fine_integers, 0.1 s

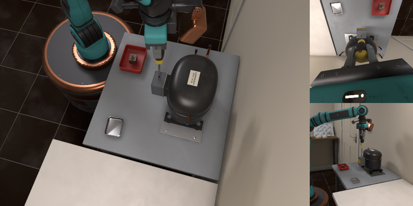R 644 -131 318, 1 1 -100, -60 80 0, 31. Camera 876 -419 864, -24 27 -93, 79 61 -3
64400,-13141,31840,-9871,29687,43,3101

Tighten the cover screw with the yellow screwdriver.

64502,-13202,31837,-18679,25116,125,2148
